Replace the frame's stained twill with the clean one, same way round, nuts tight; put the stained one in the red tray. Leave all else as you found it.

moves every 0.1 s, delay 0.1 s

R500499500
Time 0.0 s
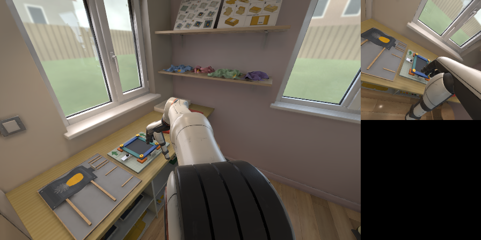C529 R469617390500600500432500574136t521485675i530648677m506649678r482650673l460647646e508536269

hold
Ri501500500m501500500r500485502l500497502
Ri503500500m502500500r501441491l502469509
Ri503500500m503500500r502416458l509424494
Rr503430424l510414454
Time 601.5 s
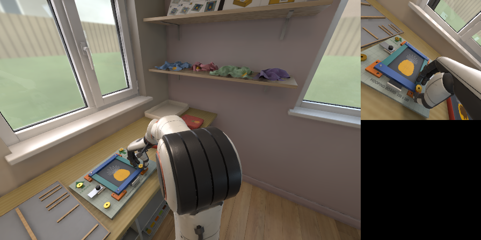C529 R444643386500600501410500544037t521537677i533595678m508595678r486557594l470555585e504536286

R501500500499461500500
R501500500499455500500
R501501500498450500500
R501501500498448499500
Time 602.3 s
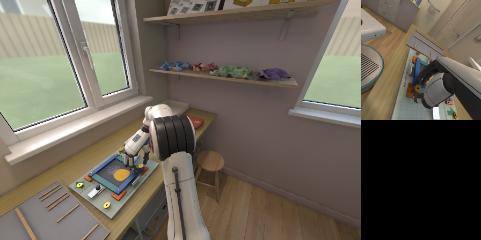C529 R444643386498600501431500427037t521537677i533595678m508595678r486557594l470555585e494548320

R501500499499500499500
hold
hold
Rt500503500i500497500m500498500
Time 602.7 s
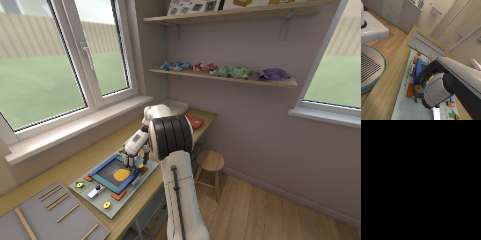C529 R444643386499600500431500427037t521537677i533595678m508595678r486557594l470555585e493549320

R501498499t500509500i500491500m500492500
Rt500512500i500488500m501488500
R501499499t500502500i500499500m500499500
Rt500505498i500500499m500501499r500500498l500501498
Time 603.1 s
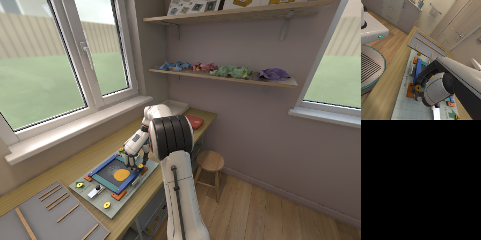C529 R444643386500600500431500427020t522545677i534587679m509586678r486557594l470555585e493549320

Rt501511496i499497498m500499498r500500496l501500496
Rt502517494i499493497m500494497r500500496l501501496
Rr500500496l501501496
Rt502515495i499494498r500500496l501501496
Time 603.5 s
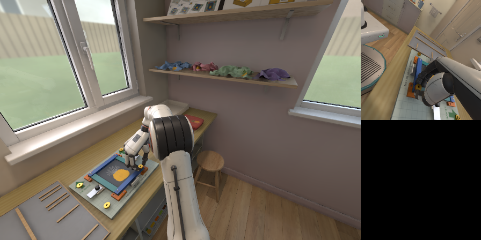C529 R444643386500600500431500427018t522548675i533587677m509586676r486557590l470556581e493549320

Rt502516495i499491498m500494498r500500496
R499498498500504500500r499501496l500501497
R499498498500522500500r499501496l500501497
R500498498500541500500t502517495r500501496l500501497
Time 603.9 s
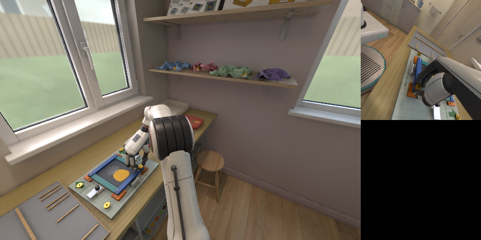C529 R444643386500600500427500432016t521548675i534586677m509585676r486557585l470557576e495547317

R501498498501550500500r500501496l500501497
R501498498501551500500t503518495
R500498498501548501500
R500498498502544501500i498491497m499494498r499502499l500501499
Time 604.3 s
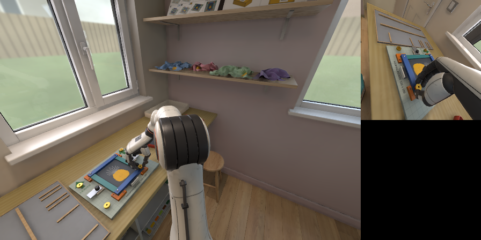C529 R444643386501600499400501498016t521549675i534586677m509585676r486558581l469559573e501539299

R500498498502538501500
R500498499502532500500
R500499499502527500500i498490497r500502499
R500499499502526500500
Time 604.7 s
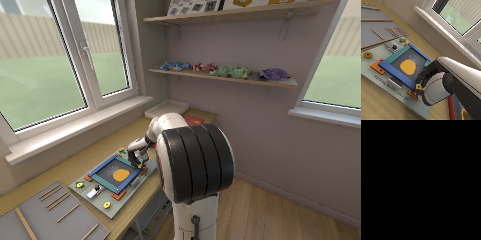C529 R444643386501600499413501550015t521549676i534586677m508585676r486560580l469560572e504536285

R500498499501523500500
R500498500501519500500
R500499500501517500500
R500499500501517499500
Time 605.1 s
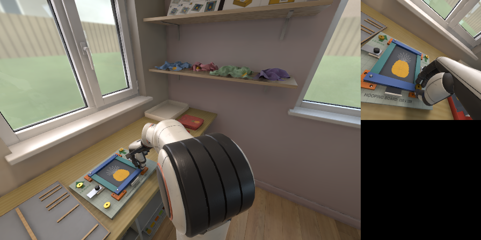C529 R444643386500600499432501573015t521549676i534586678m508585676r486561579l469560572e506535280

R500499499501516499500
R500498499501516500500
R500499499501516500500
R499499500501516499500
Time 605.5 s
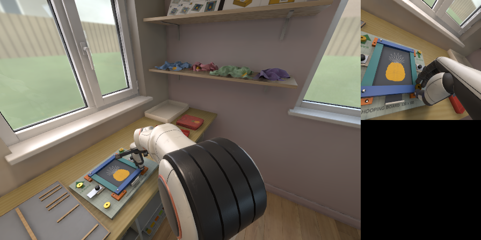C529 R444643386500600499455500589015t521550676i534587678m508585676r486561579l469560572e507535276

R499499500500517499500
R500499500500517499500
R500499500500517499500
R500499500500517500500
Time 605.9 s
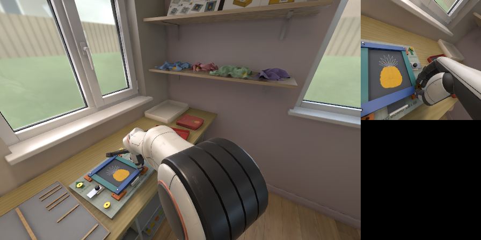C529 R444643386500600499476501597015t521549676i534586678m508585676r486561579l469560572e507535276

R500499500500520500500
R500499500500528499500
R500499501500535498500t504518495i498488497m500493498
R501499501500541498500
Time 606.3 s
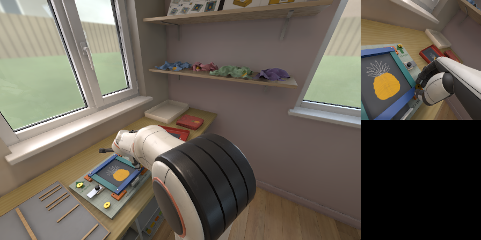C529 R444643386499600499516501599015t521550676i534587678m508585676r486561579l469560572e502536282

R501499500500545499500
R500500500500548499500
R500500500499550499500t502518494i497487496
R501501500499551499500
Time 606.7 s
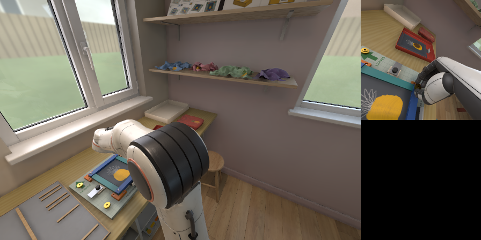C529 R444642386499600501576500565012t522551676i534585678m508583677r486561579l469560572e488539295

R501503500498551499500t501509497i499494498m500496499r500500501l501499501
R501505499498551499500
R501505499498551499500t501507498i500498500m500496499r500499502l501499502
R502505499498552500500
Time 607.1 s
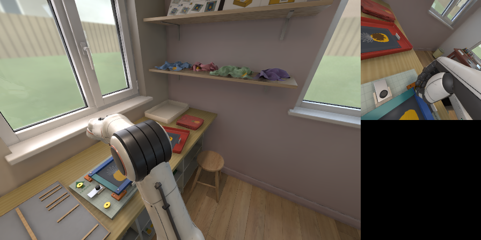C529 R444642386499600502600501503002t521557674i533579676m508582677r486561580l469559573e478546307

R502505499498551501500t502509497i500498499m500495498
R501505499498539501500t502510497i500498499r499501499l500500499
R501505499498519500500t502509497m500496498r499501498l500501499
Rt502508498i499499500
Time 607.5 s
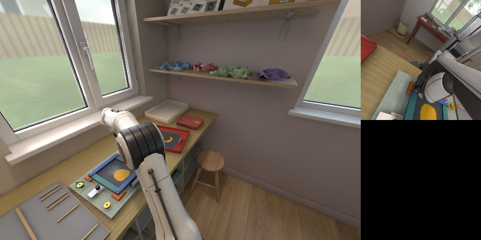C529 R444642386500600502578501437002t521557674i533578676m508582677r486560582l469558574e474555321

Rt502507498m500496498l500501499
hold
R501503498t502505498i500501500m500498498l501499500
R501501499t501496501i501506501m500503500r500500504l502498505
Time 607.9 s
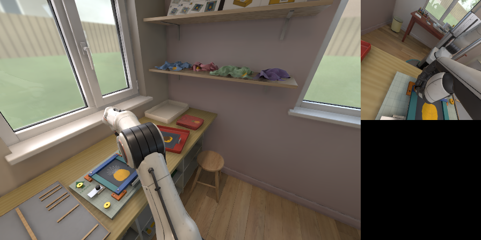C529 R444642386500600501575500434002t521557674i532578676m508582677r485561580l468560573e474556322

R501500499t500486502i501512502m500509501r501495508l501497509
R501501499499500501500t500482503i501514502m501511502r500498507l501497510
R501503498t500482502
R501504498t500485502m500503500r500500503
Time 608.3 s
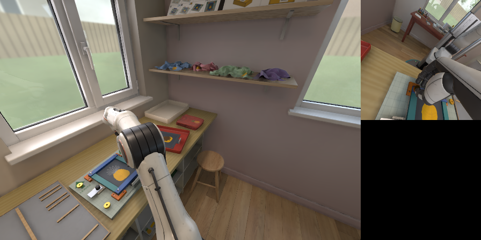C529 R444642386500600501575500434026t521545676i534591678m509592678r486558588l469556582e474556322

R501502499499489500500t500496500r500500503l501500502
R501500499500471500500t500501500r500500503
R500499498500458500500t500504500r500500503
R500498499500454500500r500500503
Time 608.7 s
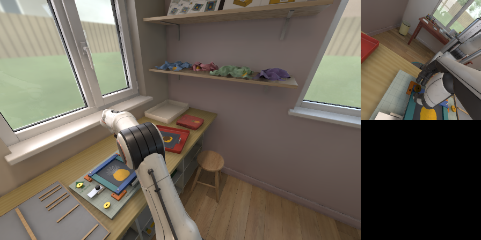C529 R445643386500600500591500458034t521538677i534593678m509593678r486558591l470556585e475552316

R499498499500453500500r500499502
R500498499500453500500
R500498499501464500500
R500499499501482500500
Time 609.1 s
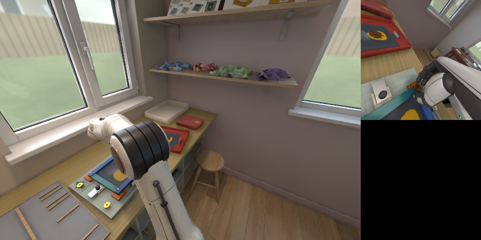C529 R444643386500600499598500518032t521540677i534593678m509593678r486557594l470556585e480545305

R500499499
hold
hold
R500501500t500506500i500494500m500495500
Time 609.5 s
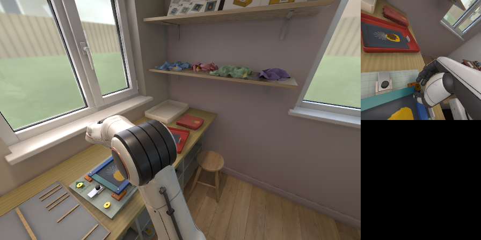C529 R444643386500600500594500534032t521540677i534593678m509593678r486557594l470556585e482543301

R499503501t500512500i500489500m500489500
Rt500504499i500498500m500499500
Rt501512496i499495498m500496498r500501497l500500497
Rt502521492i498490495m500492495r500500496l501500496
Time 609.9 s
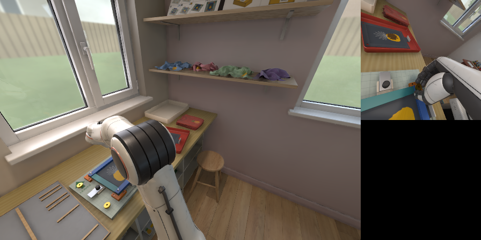C529 R444644386500600500594500533020t521546677i534588678m509588678r486557594l470556585e482543302

Rt503527490i498486495m499488495r500500496
Rt503525491r500500496l501501496
R501499500500502500500i497486496r500500496
R501498500500511500500m500490496r500501496l501501497
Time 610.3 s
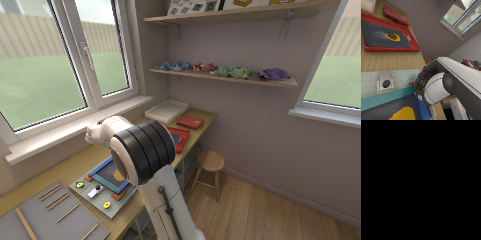C529 R444644386500600500594500533015t522550675i534587677m508585676r486557589l470556580e482543302

R501498500500521500500r500501496l500501497
R501499500500526500500r500501496l500501497
R501499500500526500500
R501499500500526500500r499501497l500501497
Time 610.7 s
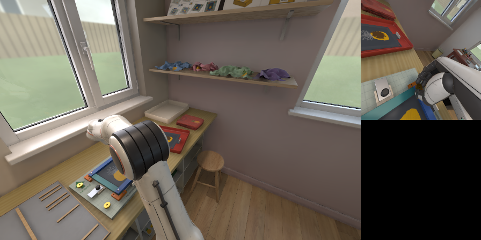C529 R444644386500600500600500502015t520549675i533587678m508586677r486558583l470558576e476548310

R501499499500526501500
R501499499499526501500
R502499500499524500500r500502498l500501498
R501499500500515500500
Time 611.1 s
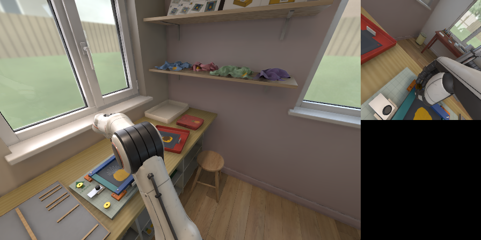C529 R444644386500600500595500468015t520549675i533586678m508586677r486559581l469559573e474552316

hold
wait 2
Rt502513496i499493498m500494498
Rt500499500i500499500m500499500
Ri500501500m500501500
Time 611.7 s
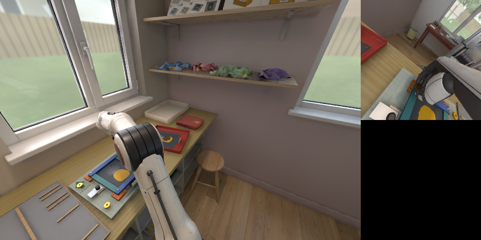C529 R444644386500600500590500456016t520549675i533587678m508586677r486560579l469559572e474554318

Rt500499500i500502500m500502500
Rt500499500i500502500m500502500
Rt500498500i500503500m500503500
Rt501492500i500506500m500507500r500500504l501498505
Rt501492500r500498505
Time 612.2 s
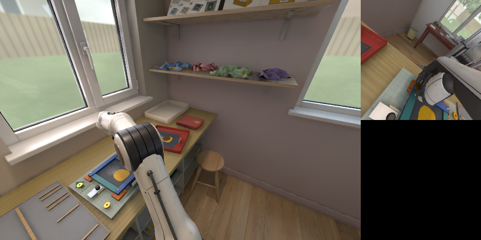C529 R444644386500600500590500456023t520545676i533590678m508589677r486560580l469559572e474554318

Rt501494501i500504500m500505501r500496506l501497508
Rt501497501r500498507l500499505
Rr500499506l500500504
R501499499r500501505l500500502
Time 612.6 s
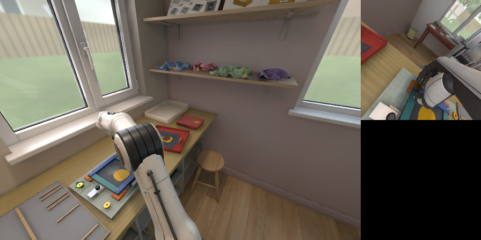C529 R444644386500600500590500456036t521538676i533595678m508595678r486557587l469556580e474554318

R502498499500498500500r500500503l501500502
R502497499500492500500r500500503l501500502
R502497498500479500500l501500502
R501497498500462500500l500499502
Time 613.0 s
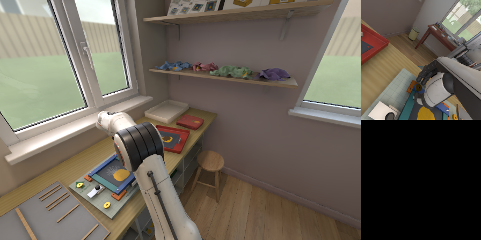C529 R444643386500600500593500464037t521537677i533595678m508595678r486557593l470556583e475552315

R501498499500452500500
R501498499500449500500
R500498499500448500500
R500498499501448501500l501500500
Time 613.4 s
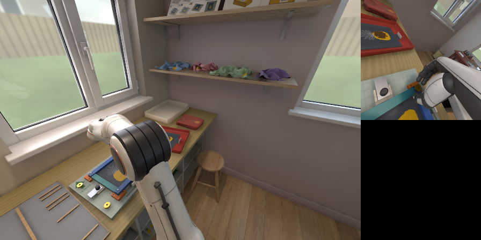C529 R444643386500600499594500535037t521537677i533595678m508595678r486557594l469555584e484542300

R500498499501449501500
R501498499501451501500
R501498499501454501500
R501498499501459501500
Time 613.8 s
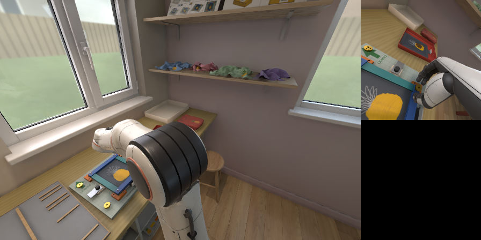C529 R444643386501600499543501590037t521537677i533595678m508595678r486557594l470556584e499536285

R501498499501463501500
R502498499501469502500
R502498500501476502500
R501499500501482501500
